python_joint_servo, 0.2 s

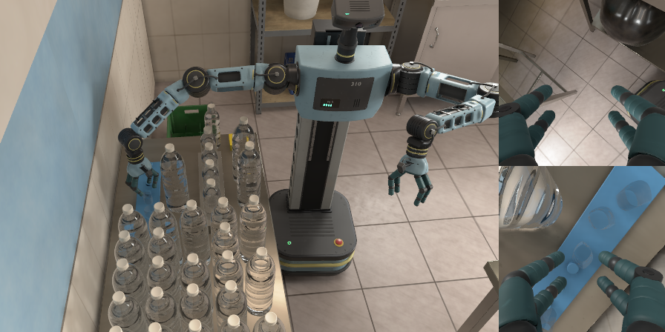R joints 51 93 -90 50 127 -63 -5, 264 -721 86, 11 9 -99, 65 -76 0, 40, tips 19 -28 131, 19 28 131, -19 28 131, -19 -28 131. L joints 104 55 -95 122 79 -78 109, 485 159 294, 41 -7 -91, -70 -66 -27, 71, tips 19 43 131, 19 -44 131, -19 -44 131, -19 44 131. Torso joints 681. Base. Camera 1386 -366 1371, -69 2 -72, 2 100 1
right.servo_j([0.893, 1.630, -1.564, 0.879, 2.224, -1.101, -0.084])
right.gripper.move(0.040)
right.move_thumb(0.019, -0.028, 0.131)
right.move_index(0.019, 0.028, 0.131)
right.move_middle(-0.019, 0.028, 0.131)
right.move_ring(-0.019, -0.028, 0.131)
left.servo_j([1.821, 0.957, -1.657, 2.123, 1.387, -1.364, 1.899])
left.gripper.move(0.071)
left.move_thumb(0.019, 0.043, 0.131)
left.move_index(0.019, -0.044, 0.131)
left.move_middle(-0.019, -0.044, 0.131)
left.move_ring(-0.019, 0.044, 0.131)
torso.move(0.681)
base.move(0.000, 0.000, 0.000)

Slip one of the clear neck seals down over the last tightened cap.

right.servo_j([0.866, 1.578, -1.593, 0.835, 2.271, -1.064, -0.106])
right.gripper.move(0.035)
right.move_thumb(0.019, -0.026, 0.131)
right.move_index(0.019, 0.025, 0.131)
right.move_middle(-0.019, 0.025, 0.131)
right.move_ring(-0.019, -0.025, 0.131)
left.gripper.move(0.070)
left.move_index(0.019, -0.043, 0.131)
left.move_middle(-0.019, -0.043, 0.131)
